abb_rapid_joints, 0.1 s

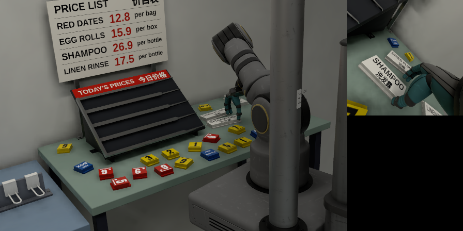R joints 19 58 -41 79 87 41 -81, 511 -367 27, 3 -1 -100, 95 -30 3, 52, tips 12 7 105, 18 72 106, 3 72 105. Torso joints 513. Base. Camera -465 758 574, 71 -61 -34, -67 -74 -7
MoveAbsJ [18.6,57.6,-41.0,78.9,86.8,41.2,-81.3], vmax, fine, tool0;
g_MoveTo 51.7;
Set_thumb [12.2,7.3,104.8];
Set_index [17.7,71.6,105.7];
Set_middle [3.5,71.5,105.4];
Set_torso [512.8];
Set_base [0.0,0.0,0.0];

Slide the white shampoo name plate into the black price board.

MoveAbsJ [19.2,58.7,-39.9,78.7,88.0,40.4,-82.7], vmax, fine, tool0;
g_MoveTo 45.5;
Set_thumb [12.2,10.3,104.8];
Set_index [17.7,68.1,105.7];
Set_middle [3.5,66.4,105.4];
